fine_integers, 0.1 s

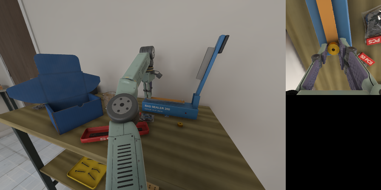R 833 67 1179, 9 -5 -99, -92 38 -10, 24. Base. Camera 248 15 1387, 93 15 -34, 16 -99 0
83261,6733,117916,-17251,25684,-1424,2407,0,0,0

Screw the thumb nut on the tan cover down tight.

83359,6749,117916,-10118,28900,-1212,1640,-6,17,0
